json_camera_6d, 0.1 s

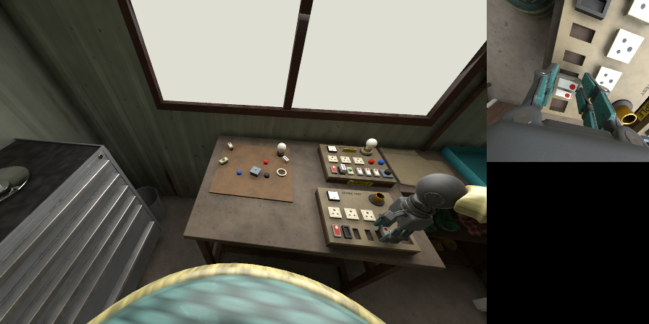R 488 234 614, 0 70 71, 10 -71 70, 44. Base. Camera 691, 0 -71 -71
{"arm": {"position": [0.488, 0.234, 0.614], "rotation": [-0.995, -0.067, 0.070, 0.097, -0.709, 0.699], "gripper": 0.044}, "base": [0.000, 0.000, 0.000]}

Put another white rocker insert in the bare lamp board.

{"arm": {"position": [0.488, 0.234, 0.614], "rotation": [-0.995, -0.068, 0.070, 0.097, -0.709, 0.699], "gripper": 0.032}, "base": [0.000, 0.000, 0.000]}
